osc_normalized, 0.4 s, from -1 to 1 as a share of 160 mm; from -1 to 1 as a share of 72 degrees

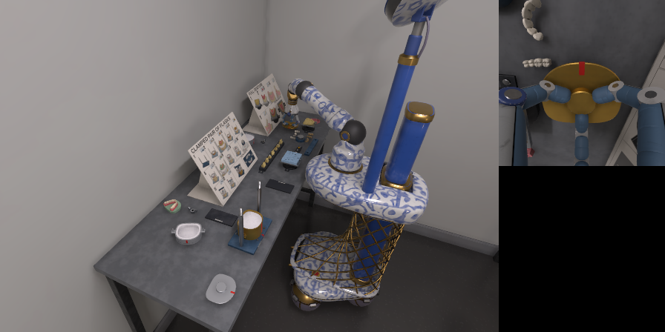R 477 -452 31, 1 0 -100, 92 -39 1, 30, tips 0 -24 132, 20 11 131, -20 11 131. Base. Camera -1 1205 902, 35 -74 -58, -91 -42 0

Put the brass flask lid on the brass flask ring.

[-0.110, 0.361, 0.510, -0.005, 0.006, 0.151, 0.78, 0.000, 0.000, 0.000, 0.000, 0.000, 0.000, 0.000, 0.000, 0.000, 0.000, 0.000, 0.000]
